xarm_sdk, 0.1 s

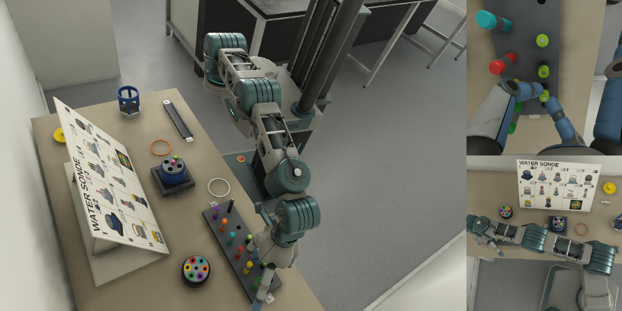R 231 591 56, 0 0 -100, -82 57 0, 12, tips 0 -16 158, 124 0 138, 0 15 158, -124 0 139. Camera 525 795 819, -32 -57 -76, -94 31 16
arm.set_servo_cartesian([230.7, 591.4, 56.3, 179.7, 0.0, -125.0])
arm.set_gripper_position(63)
arm.move_thumb(0.0, -15.9, 157.8)
arm.move_index(123.7, 0.0, 138.4)
arm.move_middle(0.0, 14.9, 157.9)
arm.move_ring(-123.6, 0.0, 138.6)

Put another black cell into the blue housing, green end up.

arm.set_servo_cartesian([230.8, 591.3, 56.3, 179.7, 0.0, -125.0])
arm.set_gripper_position(0)
arm.move_thumb(0.0, -11.9, 155.8)
arm.move_index(124.1, 0.0, 138.2)
arm.move_middle(0.0, 8.9, 154.9)
arm.move_ring(-123.2, 0.0, 138.4)
